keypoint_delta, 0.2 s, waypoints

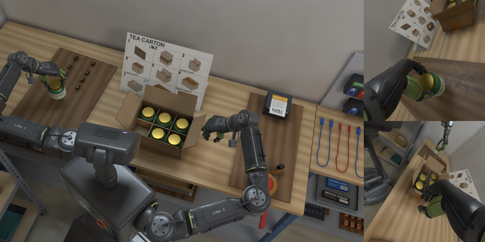R 214 1337 735, 0 100 -1, -92 0 39, 18, tips 15 30 125, 21 63 125, 4 63 125, -12 64 121, -28 66 109. L -479 1415 1035, -1 100 0, -89 -1 -45, 48, tips 15 -14 125, 24 -76 126, 7 -78 126, -10 -41 57, -22 -41 52. Base. Camera 1582, 6 85 52, 100 -7 0

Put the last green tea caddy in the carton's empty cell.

R500500500t500500500i500500500m500500500r500500500l500501500 L557475473515501505489500491t501482497i499508499m500510498r500499499l500500500 B500500500
